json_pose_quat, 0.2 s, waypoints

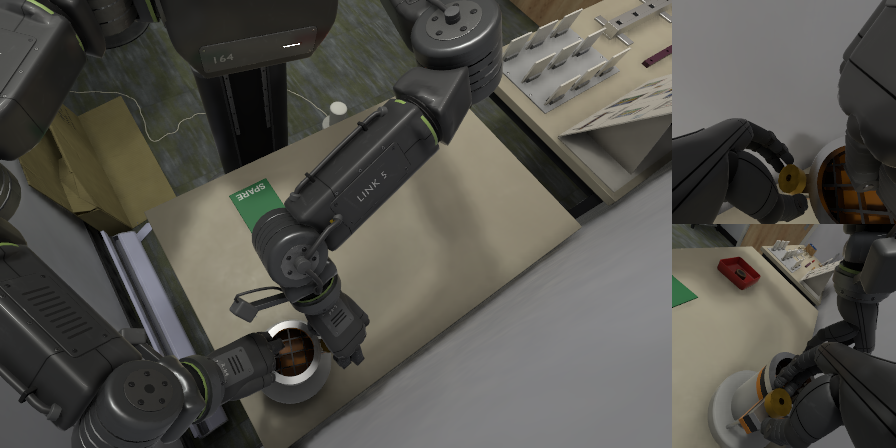R 575 -166 170, 0 1 -100, -15 99 0, 31, tips 13 18 104, 20 61 106, 5 61 105, -8 34 55, -18 33 50. L 594 -53 168, 0 0 -100, -92 -40 0, 31, tips 13 -18 104, 20 -61 105, 5 -61 105, -8 -34 55, -18 -33 50. Base. Camera 640 -125 722, -35 24 -90, 38 92 10
{"right": {"position": [0.575, -0.166, 0.170], "rotation": [0.001, -0.077, 0.997, 0.003], "gripper": 0.031, "thumb": [0.013, 0.018, 0.104], "index": [0.020, 0.061, 0.106], "middle": [0.005, 0.061, 0.105], "ring": [-0.008, 0.034, 0.055], "little": [-0.018, 0.033, 0.050]}, "left": {"position": [0.594, -0.053, 0.168], "rotation": [0.000, -0.838, 0.546, -0.002], "gripper": 0.031, "thumb": [0.013, -0.018, 0.104], "index": [0.020, -0.061, 0.105], "middle": [0.005, -0.061, 0.105], "ring": [-0.008, -0.034, 0.055], "little": [-0.018, -0.033, 0.050]}, "base": [0.000, 0.000, 0.000]}

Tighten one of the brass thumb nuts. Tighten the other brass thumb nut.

{"right": {"position": [0.575, -0.166, 0.169], "rotation": [0.001, -0.078, 0.997, 0.001], "gripper": 0.030, "index": [0.020, 0.059, 0.105], "middle": [0.005, 0.060, 0.105], "ring": [-0.008, 0.034, 0.056], "little": [-0.018, 0.033, 0.049]}, "left": {"rotation": [0.000, -0.838, 0.545, 0.000], "gripper": 0.030, "index": [0.020, -0.060, 0.105], "middle": [0.005, -0.060, 0.105], "little": [-0.018, -0.033, 0.049]}}
